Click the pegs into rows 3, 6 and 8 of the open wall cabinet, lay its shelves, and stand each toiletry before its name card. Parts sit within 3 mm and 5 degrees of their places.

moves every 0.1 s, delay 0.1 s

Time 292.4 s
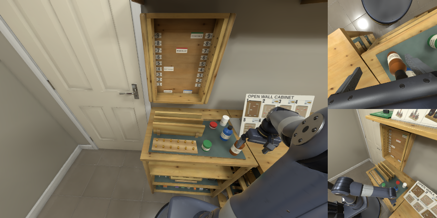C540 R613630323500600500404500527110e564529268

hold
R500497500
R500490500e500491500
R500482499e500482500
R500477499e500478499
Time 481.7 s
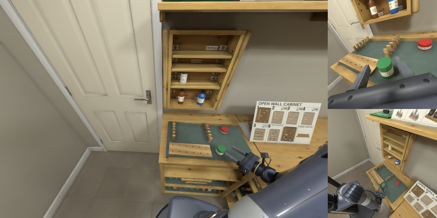C540 R596654337447526581584501555064e608557279

R485526521
R489519516
R493511510501501500460
R496505504501501500460
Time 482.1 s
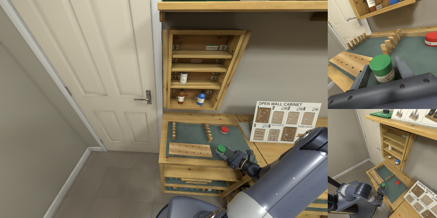C540 R591663344447525581584501554063e609565288

R499502500500500500460
R500500499500500500460
R500499500500500500460
R500499500500500500490
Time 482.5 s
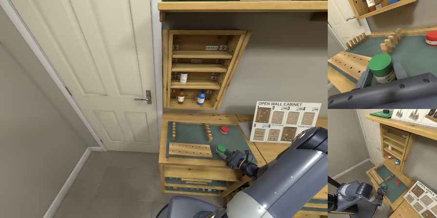C540 R591663344447525581584501554047e609565288

R500498499500500500490
R499491499500500500490
R499480500
R500464500
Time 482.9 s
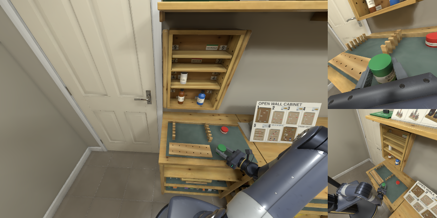C540 R591659344447525581584501554047e607562287

R500449501
R499439505500501500500
R498437511500502500500
R497437517500502500500
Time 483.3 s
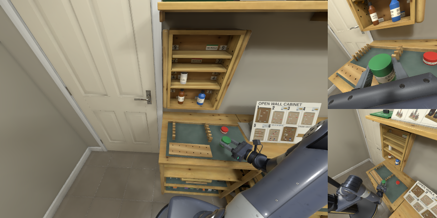C540 R591635347449526582585501553047e591543278

R497438521501503500500
R497438525501504500500
R497441527501505500500
R497441528501505500500
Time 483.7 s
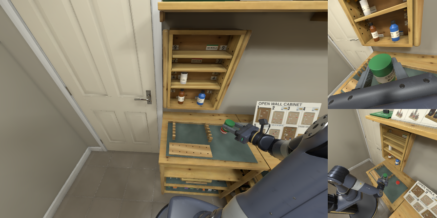C540 R590608358453526584587501548047e573532270

R497440529500505500500
R497440528500505500500
R497441527501505500500
R497440528501505500500
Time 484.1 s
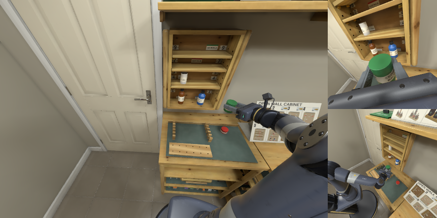C540 R588583370459526587591501542047e562528264

R497440528500505500500
R497441527500505500500
R497440527501504500500
R497439528501504501500
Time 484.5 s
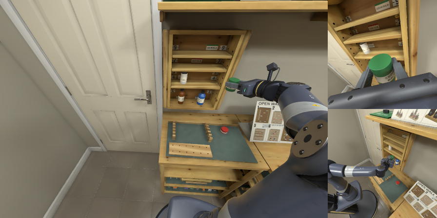C540 R587557383465527590593500536047e558527263

R497442529501505501500
R495447531501505500500
R494455534501504500500
R493471534
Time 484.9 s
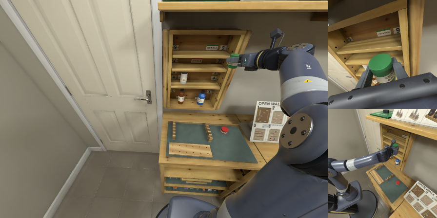C540 R585534397471527592595501530047e560529271

R492485532
R493494522501501500500
R496498511
R499498503
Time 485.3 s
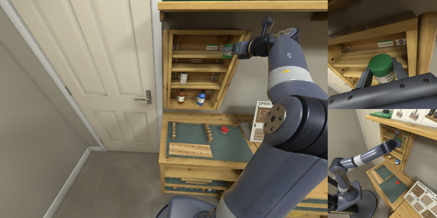C540 R582530407472526592596500529047e562532279

hold
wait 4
R500499498
R501499497
hold
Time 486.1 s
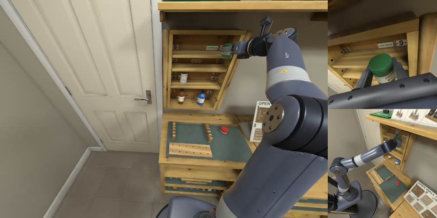C540 R582530408472526592596500529047e562533279

hold
R500499499
R499499500
R498499504
R496499510
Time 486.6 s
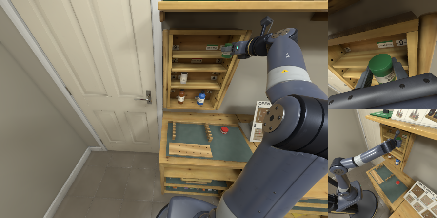C540 R582530408472526592596500529047e562533280

R493499520
R491499529
R490500534
R489500533
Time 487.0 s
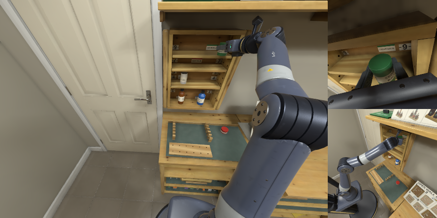C540 R578530420472527592596500529047e564539291

R490499529
R492499524
R495501516
R498503506
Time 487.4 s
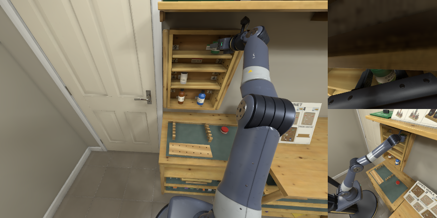C540 R575531431472527592596500529047e566547303

R499502500
hold
hold
R500500499499500500512
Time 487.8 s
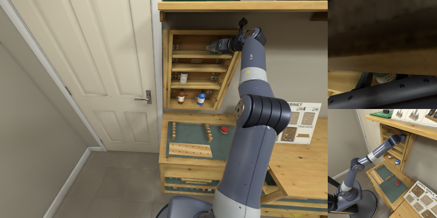C540 R574532432472526592596501529047e565547303

hold
hold
hold
R501499497
R503499491
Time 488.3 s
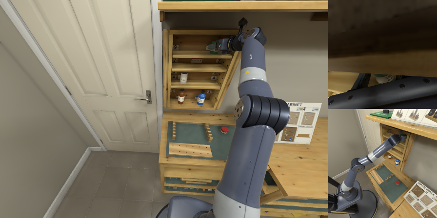C540 R574532432472527592596501529059e565548303

R505498483
R509497469
R513499457
R518503445
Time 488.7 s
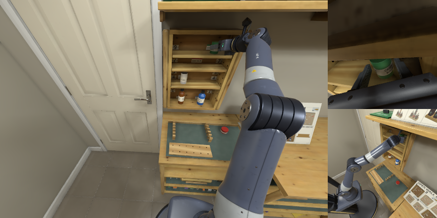C540 R577532422472527592596501529059e564538290

R521511442499501500500
R522526448499503500500
R521541457498504500507
R521553467498506500500
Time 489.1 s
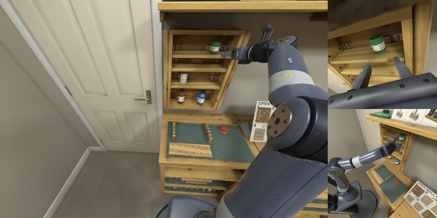C540 R586540400475526593597501526059e559529270

R520559476498507499500
R520563480497507499500
R519562481497506500500
R519563480498507500500
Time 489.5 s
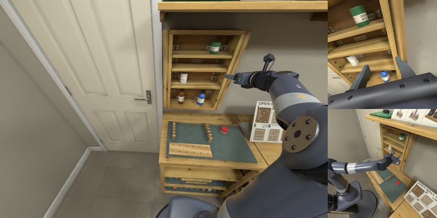C540 R595565389484529594599501516066e559528265

R519562480498507500500
R519561480498506500500
R520562480498507500500
R519562480498507499500
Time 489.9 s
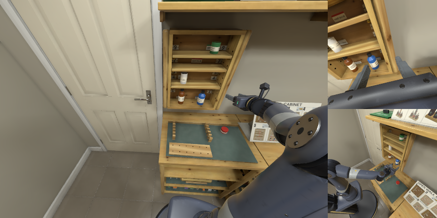C540 R603592380494531595600502506066e564530269

R519561480498507499500
R519562480498507500500
R518561481498506500500
R517562484498506500500
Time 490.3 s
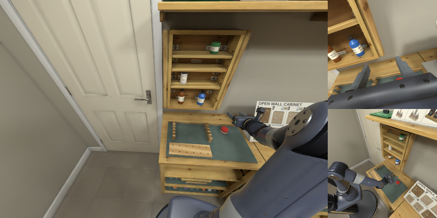C540 R611619372504534594600501495066e575536278

R515560488498506500500
R511555496
R506545504499502499500
R503531506
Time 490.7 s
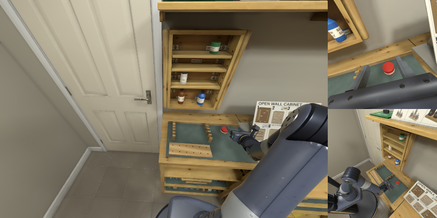C540 R617644368510536593599501489066e588548290

R501516504
R500507501
hold
hold
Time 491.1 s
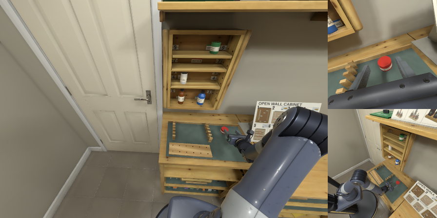C540 R618651370511536593599500488066e590551293

hold
hold
hold
R499499500
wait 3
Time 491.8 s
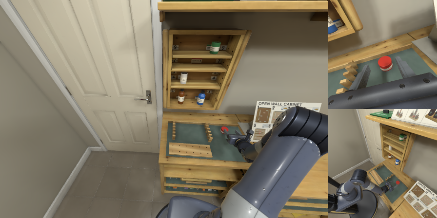C540 R617651370511536593599500488066e590551293

R501504505
R502511511
R502519519
R502524524
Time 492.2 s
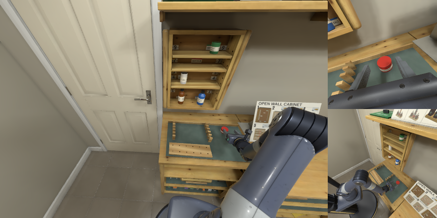C540 R618656375511536593599500488066e591556298

R502527526
R503524524
R502517517
R501511510500500500460
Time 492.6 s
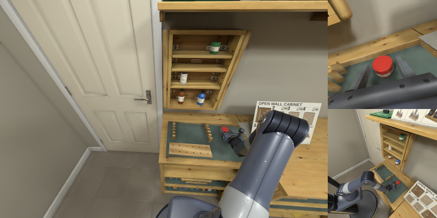C540 R619666385511536593599500488066e593566306

R500505505501500500460
R500501501500500500460
R500499499500500500460
R500499499500500500490
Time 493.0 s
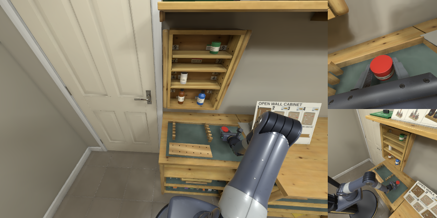C540 R619668387511536593599500488050e594568308

R500499499500500500490
R500497499500500500490
R500491499
R500482499
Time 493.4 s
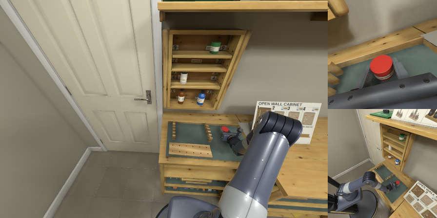C540 R620666387511536593599500488049e593567307

R500467500
R499452502
R496443506500500499500
R493440511500501497500
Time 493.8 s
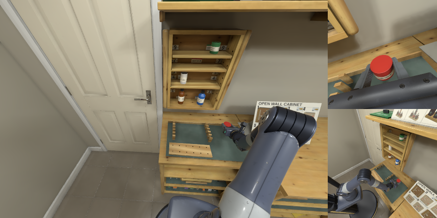C540 R619648388511536593599500488049e586554300

R488440516500502496500
R483444520500503495500
R478446522501503495500
R473448522501502495500
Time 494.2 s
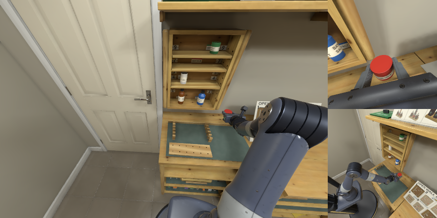C540 R612623397517535592599493484049e572542292

R470449519501502496500
R468450515501502498500
R465450511501502499500
R463450508
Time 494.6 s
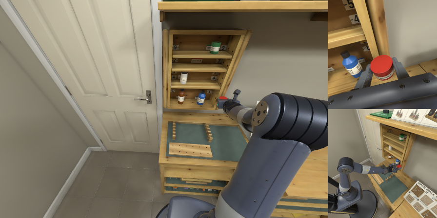C540 R598602404521533592598489481049e560535285

R462451504501501500500
R460453501501500501500
R457454497501499502500
R455454493501499503500
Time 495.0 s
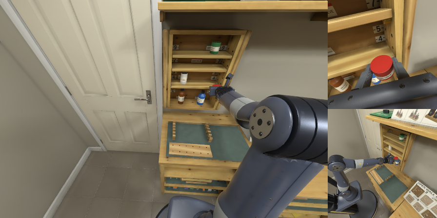C540 R580581405522533592598491480049e552530275

R454455489500498504500
R454457486499498505500
R454457487499497505500
R458462491499496505500
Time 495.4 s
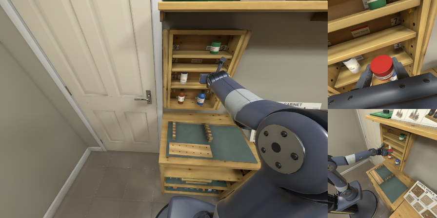C540 R560562401517535592599497483049e547527263

R472473506
R488486520500498502500
R498496521
R502498511
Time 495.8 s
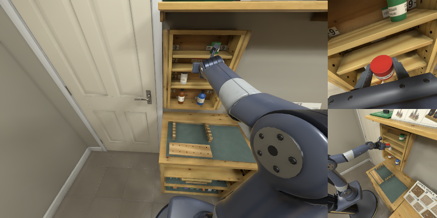C540 R552554406512536592599500486049e546527267

R502499503
R501499500
hold
hold
R502499504
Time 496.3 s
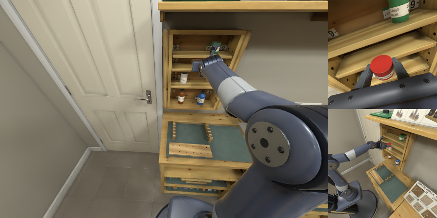C540 R553554407512536593599500486049e546528269

R503499510
R504500519
R505500527
R505500532
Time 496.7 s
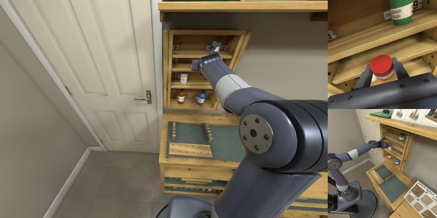C540 R554554416512536592599500486049e546530277

R505500532
R505499530
R505500526
R503502516
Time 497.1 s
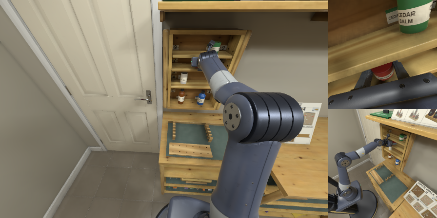C540 R556555429512536592599500486049e547536290

R502504506
R501501500
hold
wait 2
R500500499499500500512
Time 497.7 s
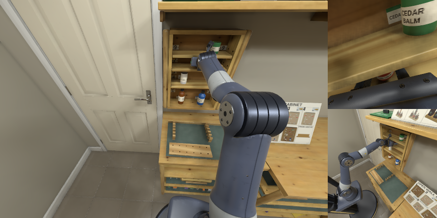C540 R556556431512535593599500486049e547537292

hold
hold
hold
R501498497
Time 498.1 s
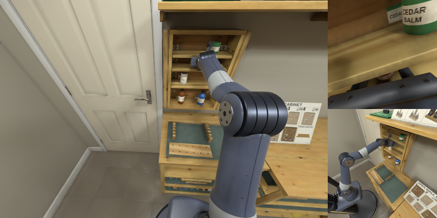C540 R556556432513536592599500486061e547538293

R500498489
R498497479
R495496463
R494498450500501500500
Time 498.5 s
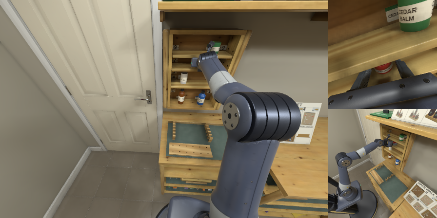C540 R555556423513536592599500486061e547533284

R497508442498503501500
R504522442495506502500
R514538450492510503500
R522550461491514503518
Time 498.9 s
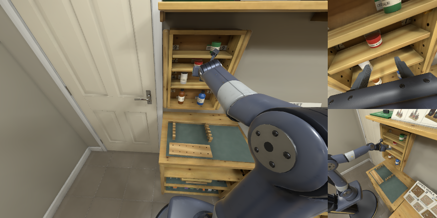C540 R556564400519542589598502478061e546527264

R530558469490518503500
R535557473491520502500
R538554472494521500500
R538550470497522498500
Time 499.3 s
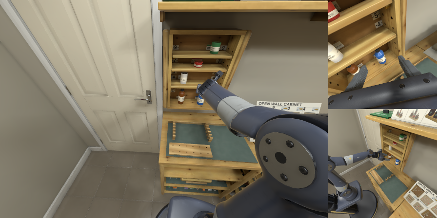C540 R570589386541553574588500452079e546527264

R537543469500521497500
R534536470503519496500
R527528474506515496500
R519518480507510496500
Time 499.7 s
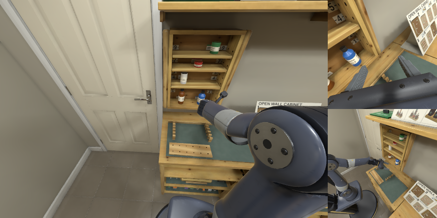C540 R584605374562547562571498430079e546528269

R512511486505506497500
R506506492503503499500
hold
R502500499
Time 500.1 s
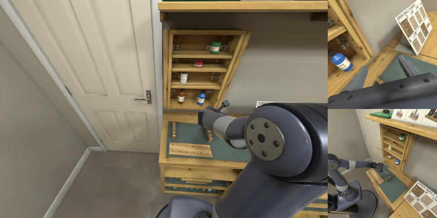C540 R587609370567542561567500426079e547528270

hold
hold
hold
hold
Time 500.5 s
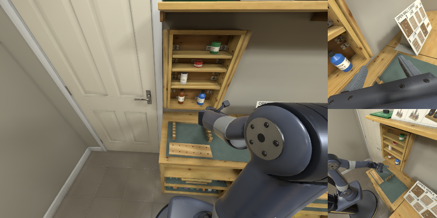C540 R588609370567543561567500426079e547528271

hold
hold
hold
hold
